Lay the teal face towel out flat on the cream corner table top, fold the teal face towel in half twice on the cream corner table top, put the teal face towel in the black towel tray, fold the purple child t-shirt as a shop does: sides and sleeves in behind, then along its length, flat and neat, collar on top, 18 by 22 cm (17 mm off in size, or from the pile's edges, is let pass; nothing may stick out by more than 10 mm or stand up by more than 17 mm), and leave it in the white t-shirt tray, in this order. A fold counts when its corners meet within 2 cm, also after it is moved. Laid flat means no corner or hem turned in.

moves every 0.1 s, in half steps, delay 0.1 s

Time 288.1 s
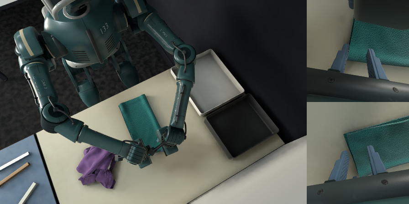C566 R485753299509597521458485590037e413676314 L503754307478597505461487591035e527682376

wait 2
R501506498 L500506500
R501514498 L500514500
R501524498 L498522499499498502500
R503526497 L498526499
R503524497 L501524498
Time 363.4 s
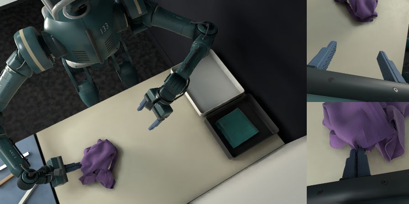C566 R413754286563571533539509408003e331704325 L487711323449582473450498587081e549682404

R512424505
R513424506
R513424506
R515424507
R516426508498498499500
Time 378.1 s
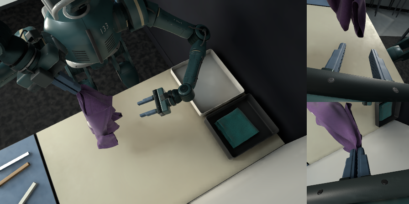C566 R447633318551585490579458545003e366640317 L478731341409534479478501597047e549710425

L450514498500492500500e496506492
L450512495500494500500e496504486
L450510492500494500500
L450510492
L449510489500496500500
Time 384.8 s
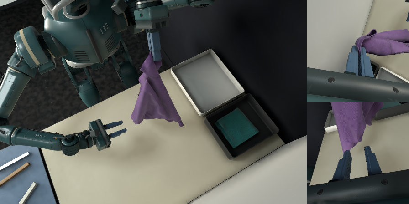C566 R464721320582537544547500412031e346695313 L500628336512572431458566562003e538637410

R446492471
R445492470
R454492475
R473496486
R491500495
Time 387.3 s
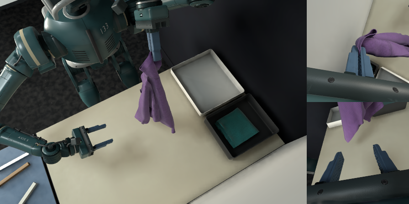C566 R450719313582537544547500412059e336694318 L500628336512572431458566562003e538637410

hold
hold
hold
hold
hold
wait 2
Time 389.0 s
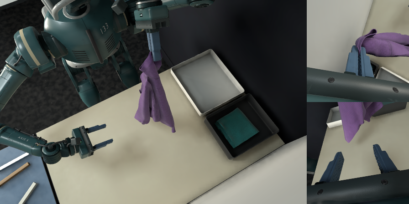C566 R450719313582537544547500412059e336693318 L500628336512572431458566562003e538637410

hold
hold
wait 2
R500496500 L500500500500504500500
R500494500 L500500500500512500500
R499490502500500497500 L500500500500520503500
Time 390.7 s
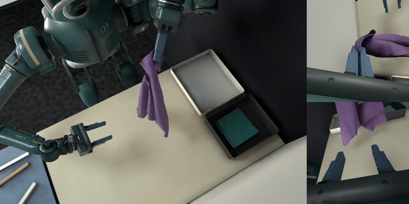C566 R451712314583533544547499412054e336691318 L500628336476571434490566575003e543646410

R505486504501500498500 L500500500501526496500
R506486505 L500500500501526496500
R506486505501500496497 L500500500500526497500
R508486506 L500498500500526497500
R509486508501500498500 L500498500500528497500
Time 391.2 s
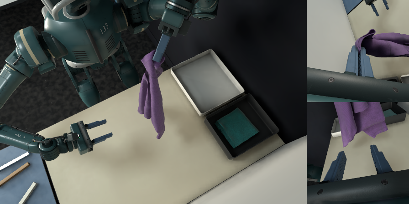C566 R453708315584531544547500412049e336691318 L500628336462572442512566574003e543648407

R511484506501500498500 L500500500500528497500
R513484506503500497500 L500500500501528498500
R515484507 L500500500501528498500
R514486509500500497497 L500500500500528500500
R515486510501500496500 L500500500500528500500e490496487
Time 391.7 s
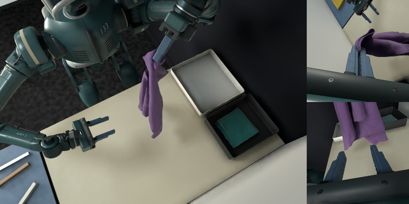C566 R456704317585528545547500412049e338691317 L500628336448573456534565567003e541649401

R517484511503500497496 L500500500502528501500
R517484511 L499498502500526503500
R516486508501500498500 L498500499500526503500e487494487
R515488507 L500500500500522503500
R509492505501500498500 L500500500502516501500e491490495
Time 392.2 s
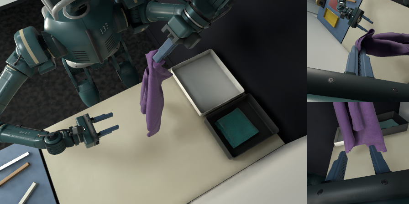C566 R460700320585526545547500412045e341690315 L500628336438572470548566558003e537648397

R505496504 L500500500500508500500
hold
R500500500
hold
hold
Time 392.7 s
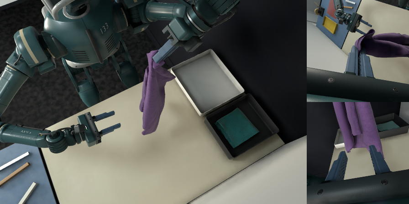C566 R462698321586525545547500412045e342690314 L500628336435572476553566553003e536647396

hold
hold
hold
hold
hold
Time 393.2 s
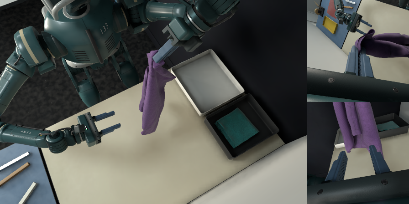C566 R462698321586525545547500412045e342690314 L500628336435572476553566553003e536647396

hold
hold
hold
hold
hold
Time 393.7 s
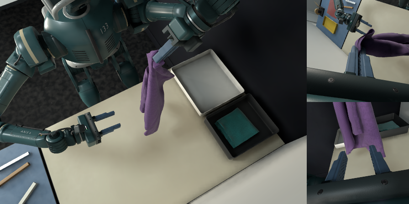C566 R462699321586525545547500412045e342690314 L500628336435572476553566553003e536647396

hold
R502500501
R513502506
R528502513498500499496
R547504518
R558504524501500498500
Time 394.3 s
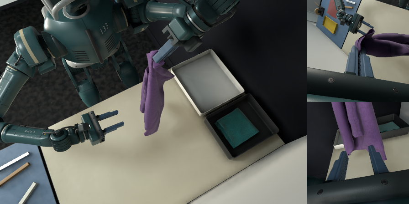C566 R466699323586525545547499412041e344691313 L500628336435572476553566553003e536647396

R550502521
R536502517
R518500507500500500500
hold
R500500500
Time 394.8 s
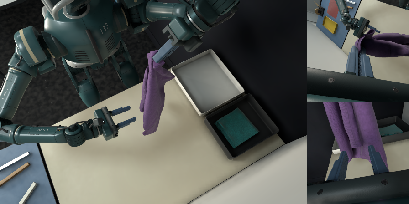C566 R476699327586524546547500412041e354692310 L500628336435572476553566553003e536647396

hold
R502500501500500500497
R505500504
R511500506500500500495
R518498510e516486493
R523496513500500500497e522486492
R526496516
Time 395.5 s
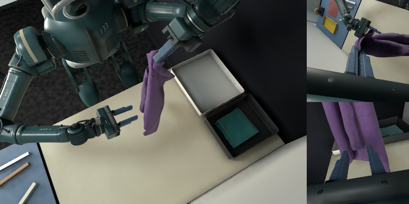C566 R479699328586524546547500412035e356690309 L500628336435572476553566553003e536647396

R524496515
R521498512
R515498507
R506498505
hold
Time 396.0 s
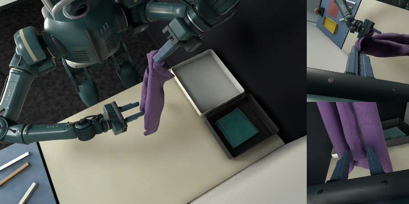C566 R484699332586524546547500412032e362689307 L500628336435572476553566553003e536647396

R500500500
hold
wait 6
R504502501500500500497
R507504504
R512508505
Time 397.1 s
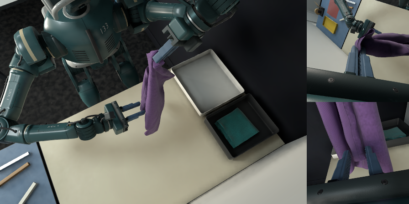C566 R485699332586524546547500412029e363689307 L500628336435572476553566553003e536647396

R516510506
R515508504499502502497
R510506503
R505504504502500501500
hold
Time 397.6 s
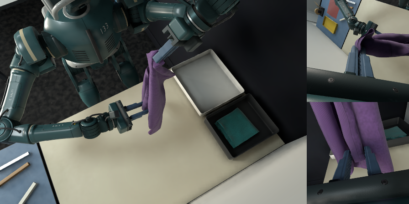C566 R488701333586525545547500412026e366689306 L500628336435572476553566553003e536647396

hold
R500498500
hold
hold
hold
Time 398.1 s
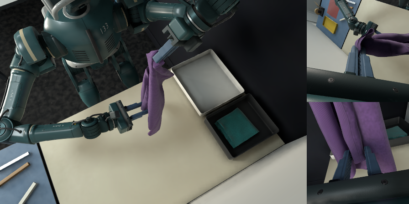C566 R489701333586525546547501412026e366689306 L500628336435572476553566553003e536647396

hold
hold
hold
hold
hold
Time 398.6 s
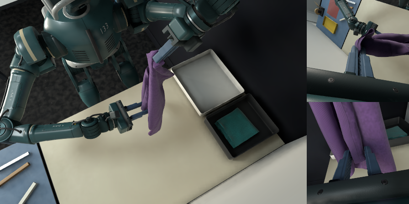C566 R489701333586525546547501412026e366689306 L500628336435572476553566553003e536647396

hold
hold
hold
hold
hold
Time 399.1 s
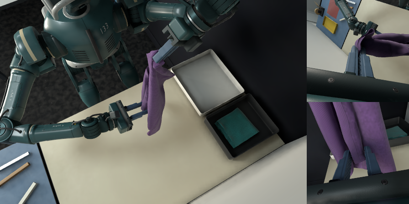C566 R489701333586525546547500412026e366689306 L500628336435572476553566553003e536647396

hold
hold
hold
hold
hold
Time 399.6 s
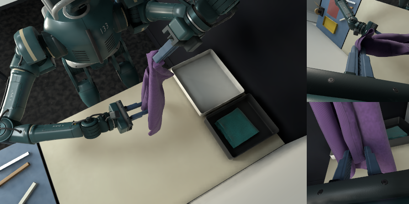C566 R489701333586525546547501412026e366689306 L500628336435572476553566553003e536647396

hold
R500500500498500499490
R500500500498500499490
R500500500500500500490
R500500500502500501491
R500500500500500500492
R500500500500500500492
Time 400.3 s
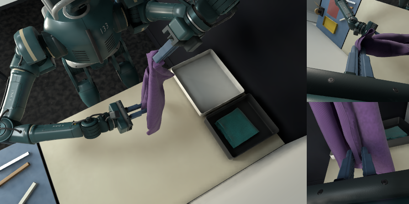C566 R489701333586525545547500412015e366689306 L500628336435572476553566553003e536647396

hold
R500500500500500500495
hold
hold
hold
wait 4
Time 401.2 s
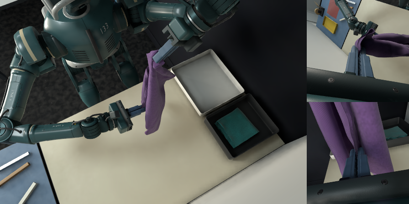C566 R489701333586525545547500412003e366689306 L500628336435572476553566553003e536647396

hold
hold
hold
hold
hold
hold
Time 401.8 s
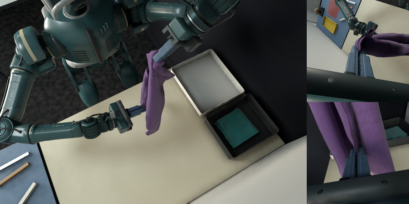C566 R489701333586525545547500412003e366689306 L500628336435572476553566553003e536647396

hold
hold
hold
hold
hold
R495496496499500502500 L503498500503498500500
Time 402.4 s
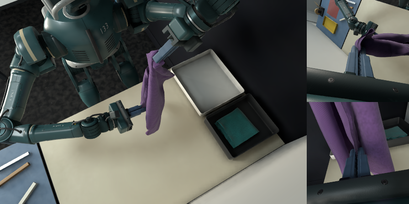C566 R489701333586525545547500412003e366689306 L500628336435572476553566553003e536647396

R489494491498500506500 L506498499506494499500
R483490486495500509500 L508498499507488498500
R480486483493500512500 L510498498508484496500
R478484482491500514500 L513498497509484495500e494482511
R480484481493500512500 L513498497509484495500e494476513
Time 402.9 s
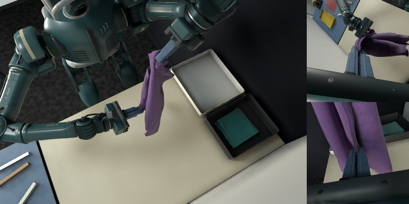C566 R485698330583533544547500412003e364684306 L502627335438574474549562562003e536645397

R481482479493502512500 L513496497508482496500e495480512
R483482480491502514500 L514496496510482498500e495486506
R483482483490500512500 L514498496510482498500
R483480480491500511500 L514498496508482496500
R484480479493502512500 L512498495508484496500
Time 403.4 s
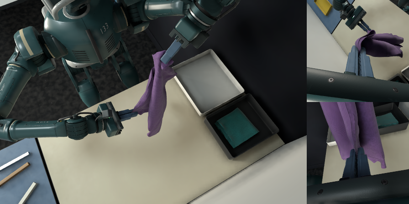C566 R480694325580545541546498411003e361674307 L506627335445578472540555573003e534640399

R485480480491502514500 L512498495508482496500
R485480480490502512500 L514498496507482495500
R487478481490502512500 L515498497505482497500
R488478480490502512500 L514498496507482498500
R488478480490502512500 L515498494507482498500
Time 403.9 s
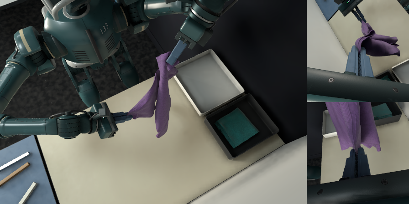C566 R475687319574558534545496411003e361666308 L510626333453583468528548583003e533638400

R488478480490502512500 L515500494505482497500
R490476481490502512500 L515500494505482497500
R491476482490502512500 L515500494504480498500
R491476482490502512500 L515500494504480498500
R493474481490502512500e514466509 L515498494504480498500
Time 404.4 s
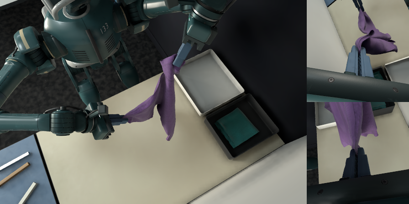C566 R472681314567570527544492410003e362658309 L514626332461585465513542590003e531636400

R495474481488502511500e515464510 L515498494503482497500
R495474481488502511500 L516500493503482497500
R494472479488504511500 L518500491504480498500
R495472478485504511500 L515500491503480497500
R495470478485504511500 L515500491501480498500
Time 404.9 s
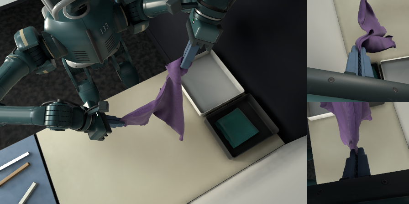C566 R471674308559579517543487410003e366649312 L518626330470588462497539592003e530634400

R498470477485504511500 L519500493501480498500e496492507
R499470476484504510500 L520500491501480498500e496490507
R498468477484504510500 L518500491500482497500
R498466477484504510500 L518500491500482497500
R499468476484504510500 L518500491500480500500
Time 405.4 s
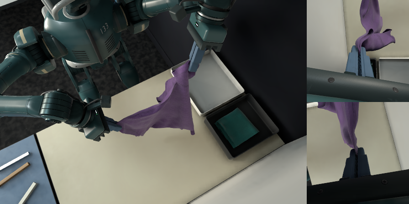C566 R470665302550586503541479411003e372641315 L523626327480589458482539590003e529632402

R500468474484504510500 L518500491500480500500
R502466476482504509500 L519500490498482499500
R502468478482504509500 L519500490498482499500
R502466478484506507500 L519502490498482499500
R502466476484506507500 L518502491497482497500
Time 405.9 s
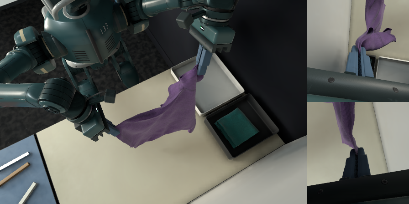C566 R470657296543590489540470414003e378635319 L528626325487588455467539586003e529632402

R505466475482504509500 L519500490497482497500
R505468478482504509500 L519500490497482500500
R504472483485504506500 L514502493497486500500
R503480487489502504500 L509502495498490499500
R501490493 L505500497
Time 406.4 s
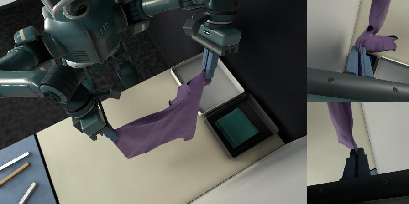C566 R471648290535589472539459418003e386629324 L533627322497587451454542578003e529632402

hold
hold
hold
hold
hold
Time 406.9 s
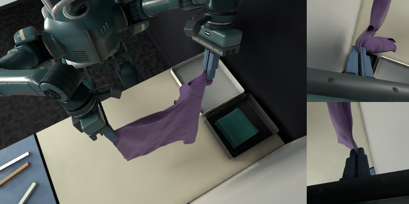C566 R471647289535589471540458418003e386629324 L533627322498587452453542578003e529632402

hold
hold
hold
hold
hold
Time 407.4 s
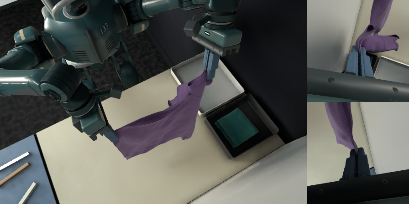C566 R471647289535589471540458418003e386629324 L533627322497587452453542578003e529632402

hold
hold
hold
hold
hold
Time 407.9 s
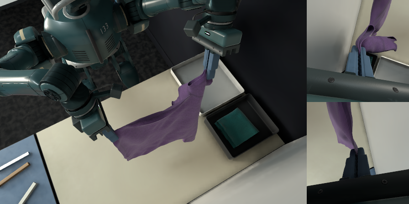C566 R471647289535589471540458418003e386629324 L533627322497587452453542578003e529632402

hold
hold
hold
hold
hold
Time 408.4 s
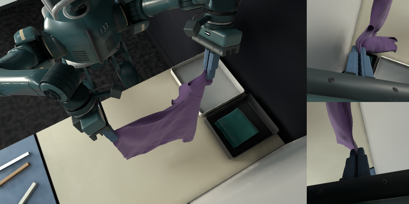C566 R471647289535589471540458418003e386629324 L533627322497587452453542578003e529632402

hold
hold
hold
hold
hold
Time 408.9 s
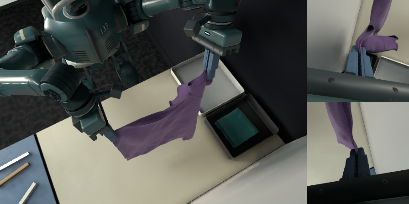C566 R471647289535589471540458418003e386629324 L533627322497587452453542578003e529632402

hold
hold
hold
hold
hold
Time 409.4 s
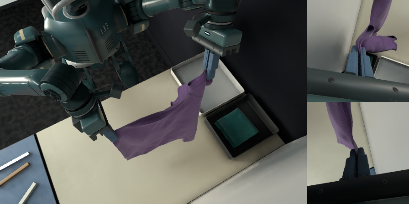C566 R471647289535589471540458418003e386629324 L533627322497587452453542578003e529632402

hold
hold
hold
hold
hold
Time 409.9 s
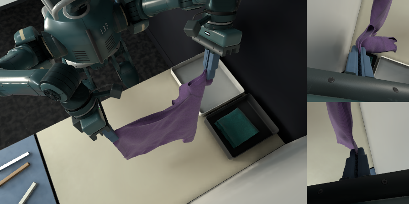C566 R471647289535589471540458418003e386629324 L533627322497587452453542578003e529632402

hold
hold
hold
hold
hold
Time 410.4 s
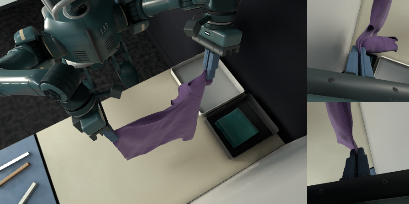C566 R471647289535589471540458418003e386629324 L533627322497587452453542578003e529632402

hold
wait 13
R504498498497500500500 L502502501499498502500
R509496495494498501500 L504504501
R515496491493496499500 L509508502499500504500
R516496487490494500500 L510510500499500504500
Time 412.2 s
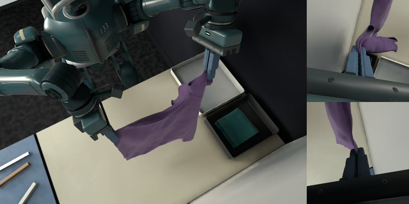C566 R472646289535589470540457419003e387628325 L534627322497587451452542577003e530632402

R517494486487494500500 L510512500499500504500
R517494488490494500500 L510510503497498503500
R517494488490494500500 L510510503497498503500
R517494488489496501500 L512512502499500504500
R517494488489496501500 L510512500499500504500
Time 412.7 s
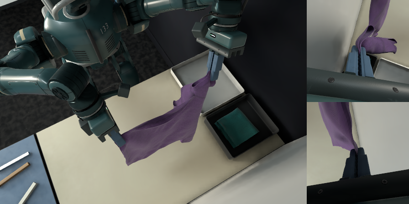C566 R477645285537586463545449426003e391629325 L536630323495586450450541576003e533635404

R519494490490494500500 L512510502497498503500
R517494488490494500500 L510510503499498504500
R519494487487494500500 L509512502499500504500
R519494487489496501500 L510512500499500504500
R517494488489496501500 L512510502497498503500
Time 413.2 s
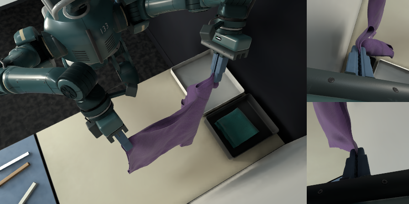C566 R482643282538581456548442434003e395629326 L539634323491585449448540576003e536638405

R517494488489494501500 L510510503497498503500
R517494488489494501500 L509510502499500504500
R517494488489496501500 L510510500499500504500e506504508
R517494488489496501500 L512512502499500504500e508506512
R517494488489496501500 L510510503496500505500
